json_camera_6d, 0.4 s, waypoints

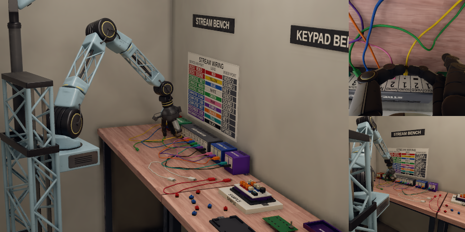R 9 107 2940, 24 92 32, -38 -22 90, 4, tips 0 -16 159, 30 96 176, 0 12 161, -30 96 176. Base. Camera 818, 1 -97 -23
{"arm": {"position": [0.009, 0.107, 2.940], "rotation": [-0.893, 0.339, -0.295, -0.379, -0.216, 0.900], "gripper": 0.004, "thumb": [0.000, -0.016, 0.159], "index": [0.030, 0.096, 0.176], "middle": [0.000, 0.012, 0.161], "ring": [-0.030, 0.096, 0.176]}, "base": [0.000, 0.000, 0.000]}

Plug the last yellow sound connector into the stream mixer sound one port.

{"arm": {"position": [0.017, 0.107, 2.942], "rotation": [-0.893, 0.340, -0.295, -0.380, -0.216, 0.900], "gripper": 0.000, "thumb": [0.000, -0.007, 0.153], "index": [0.030, 0.095, 0.176], "middle": [0.000, -0.002, 0.153], "ring": [-0.030, 0.095, 0.176]}, "base": [0.000, 0.000, 0.000]}
